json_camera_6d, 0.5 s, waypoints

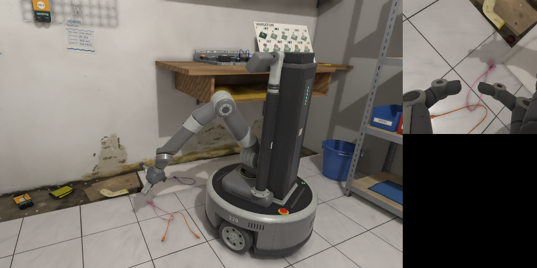R -299 313 1427, -41 74 54, 34 -43 84, 29, tips 0 -27 157, 30 124 157, 0 25 160, -30 124 157. Base. Camera 985, 3 -94 -34
{"arm": {"position": [-0.299, 0.313, 1.427], "rotation": [-0.848, -0.525, 0.074, 0.338, -0.427, 0.839], "gripper": 0.029, "thumb": [0.000, -0.027, 0.157], "index": [0.030, 0.124, 0.157], "middle": [0.000, 0.025, 0.160], "ring": [-0.030, 0.124, 0.157]}, "base": [0.000, 0.000, 0.000]}

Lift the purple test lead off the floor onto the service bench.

{"arm": {"position": [-0.272, 0.292, 1.533], "rotation": [-0.840, -0.523, -0.146, 0.312, -0.684, 0.659], "gripper": 0.012, "thumb": [0.000, -0.019, 0.155], "index": [0.030, 0.121, 0.159], "middle": [0.000, 0.011, 0.155], "ring": [-0.030, 0.121, 0.159]}, "base": [0.000, 0.000, 0.000]}
